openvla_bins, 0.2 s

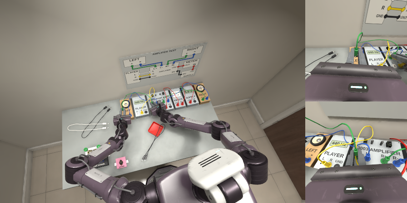R -1 15 1322, -42 -42 81, 87 -44 23, 11. L -208 59 1201, -10 -66 74, 99 -9 6, 11. Base. Camera 2067, 0 -45 -89

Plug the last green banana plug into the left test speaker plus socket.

128 129 131 128 128 128 0 128 127 128 128 128 128 0 128 128 128
